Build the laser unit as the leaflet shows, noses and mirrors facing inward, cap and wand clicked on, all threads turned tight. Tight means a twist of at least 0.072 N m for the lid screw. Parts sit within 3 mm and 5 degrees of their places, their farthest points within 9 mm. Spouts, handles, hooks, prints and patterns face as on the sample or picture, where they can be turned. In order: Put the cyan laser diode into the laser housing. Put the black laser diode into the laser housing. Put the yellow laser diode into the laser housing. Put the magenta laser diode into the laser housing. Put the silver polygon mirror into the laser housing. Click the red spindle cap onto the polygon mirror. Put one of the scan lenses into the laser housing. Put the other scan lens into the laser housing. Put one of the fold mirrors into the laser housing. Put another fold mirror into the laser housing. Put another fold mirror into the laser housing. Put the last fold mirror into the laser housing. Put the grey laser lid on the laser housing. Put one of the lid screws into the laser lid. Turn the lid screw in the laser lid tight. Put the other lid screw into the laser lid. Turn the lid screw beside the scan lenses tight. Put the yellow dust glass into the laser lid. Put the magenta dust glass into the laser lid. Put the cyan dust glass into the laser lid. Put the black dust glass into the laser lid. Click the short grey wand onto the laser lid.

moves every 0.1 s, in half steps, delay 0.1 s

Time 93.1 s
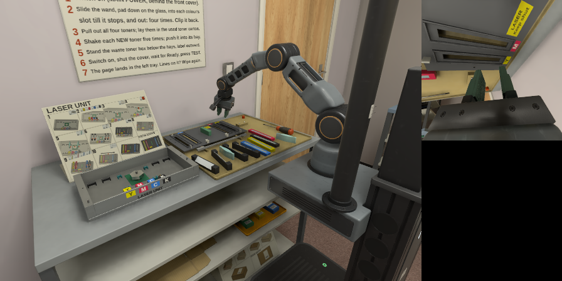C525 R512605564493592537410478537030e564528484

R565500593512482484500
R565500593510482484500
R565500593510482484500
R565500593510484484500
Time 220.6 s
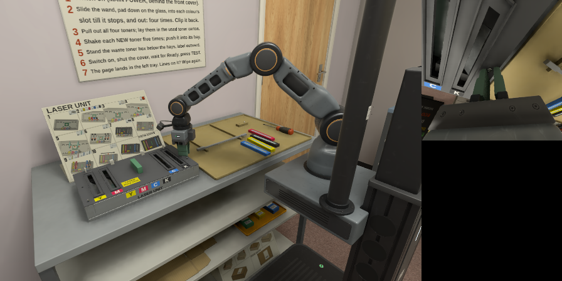C525 R466613460499600500501500600012e539523444

R494500516500384498500
R490500514500382500500
R488502510500382500500
R486500508500382500500
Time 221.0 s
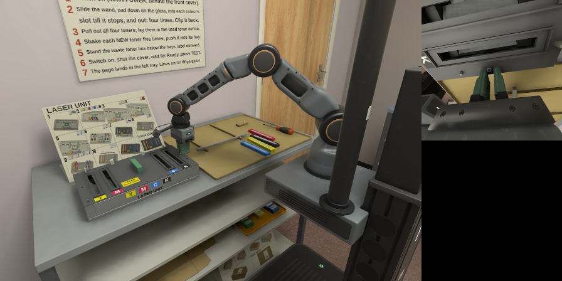C525 R464613463500600500424500565012e538525446

R486500506500382500500
R484500502500382500500
R486500494500382500500
R488500490500390500488
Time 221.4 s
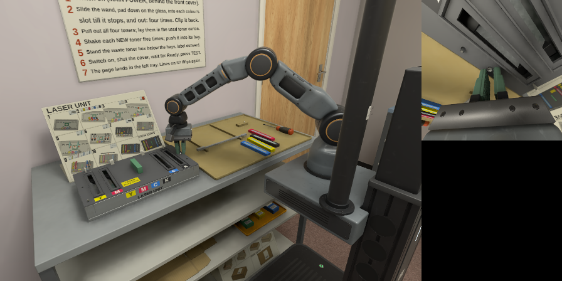C525 R461613464500600500402500481012e536528446

R494500494500430502500
R498500498
hold
hold
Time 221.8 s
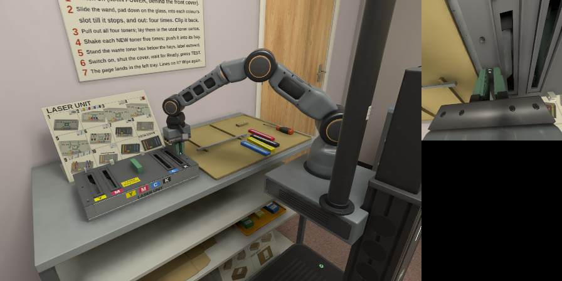C525 R460613463499600500418499443009e535528446

hold
R502500500500508498500
R506500502500548500500
R510500504500594500500
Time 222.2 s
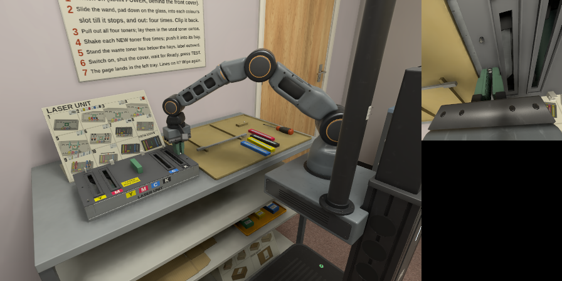C525 R460613463500600500414500449008e536528446

R514500502500614500500
R514500500500614500500
R512500496500616500500
R512500494500618500500
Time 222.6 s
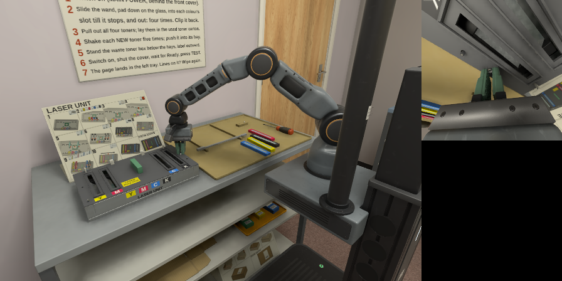C525 R463613464499600500405499530008e537526446

R510500490498618500500
R508500488498618500500
R504500486500618500500
R502500486500618500500
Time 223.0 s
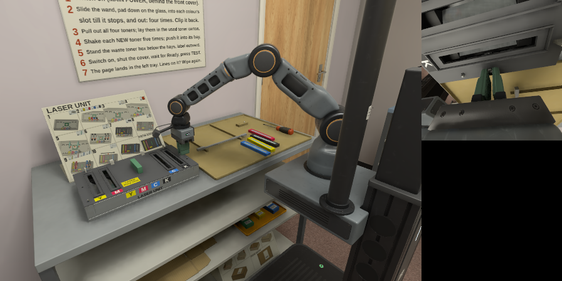C525 R465613461500600500463500593008e539524445

R498500486500618500500
R494500486500616502500
R492500488500616502500
R490498490500610502500
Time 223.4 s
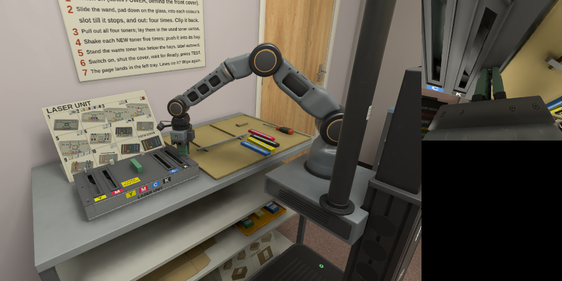C525 R465613458500600500549500587008e538524443

R492498494500568502500
hold
hold
R498498500500500500500
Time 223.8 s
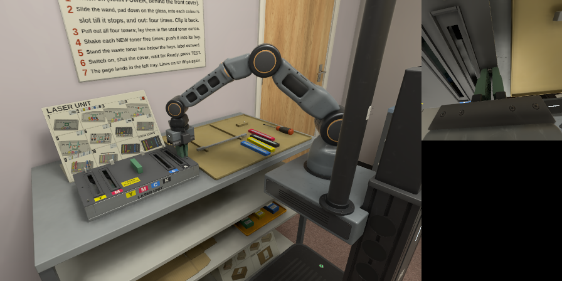C525 R464613457500600500580500560008e538524443

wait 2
R498498502500500502510
R498498502500500502503
R500498502500490500500
R506498504500450500500
R510498508500408500500
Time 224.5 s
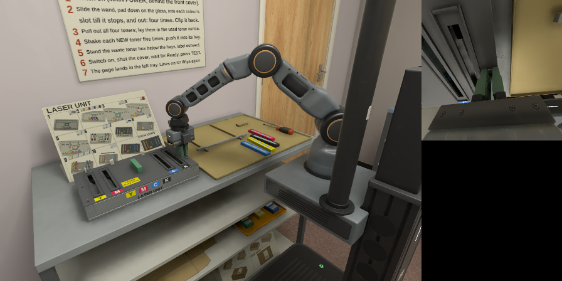C525 R464613458500600500570500572011e538524443

R510500510500386500500
R506500516500382500500
R502500518500382500500
R498500516500382500500
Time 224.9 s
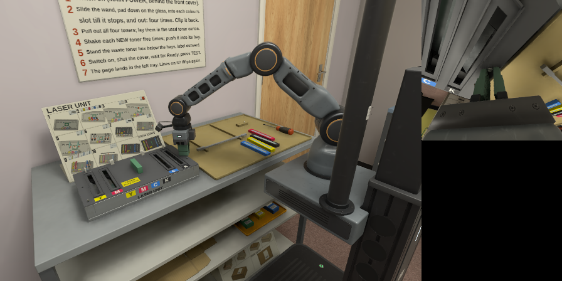C525 R466613461499600500491500600011e539523444

R494500514500382500500
R490500514500382500500
R488500512500382500500
R486500508500382500500
